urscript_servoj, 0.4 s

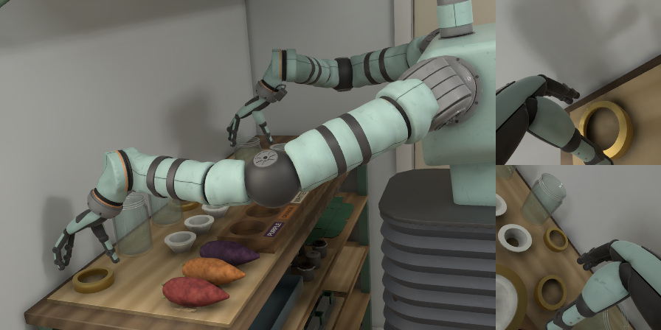R joints 74 40 -53 109 84 -113 102, 510 -53 162, -2 -2 -100, 99 16 -3, 81, tips 12 -8 104, 18 86 105, 4 86 105. L joints 58 51 -36 57 65 -71 53, 671 422 59, 0 0 -100, -94 -34 0, 81, tips 12 11 103, 18 -87 105, 3 -90 106. Torso joints 258. Base. Camera -17 1247 539, 37 -88 -30, -93 -36 -9
servoj([1.2856, 0.6927, -0.9271, 1.9073, 1.4688, -1.9701, 1.7780]) # right
rq_move(0) # right
set_thumb([0.012, -0.008, 0.104]) # right
set_index([0.018, 0.086, 0.105]) # right
set_middle([0.004, 0.086, 0.105]) # right
servoj([1.0152, 0.8901, -0.6370, 0.9894, 1.1319, -1.2335, 0.9317]) # left
rq_move(0) # left
set_thumb([0.012, 0.011, 0.103]) # left
set_index([0.018, -0.087, 0.105]) # left
set_middle([0.003, -0.090, 0.106]) # left
set_torso([0.258])
set_base([0.000, 0.000, 0.0000])

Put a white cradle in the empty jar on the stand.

servoj([1.3489, 0.4246, -1.0077, 1.5201, 1.2748, -1.9053, 1.8388]) # right
set_index([0.018, 0.086, 0.106]) # right
servoj([1.0138, 0.8921, -0.6361, 0.9932, 1.1333, -1.2348, 0.9331]) # left
set_thumb([0.013, 0.011, 0.103]) # left
set_index([0.018, -0.088, 0.105]) # left
set_base([0.000, 0.000, 0.0001])
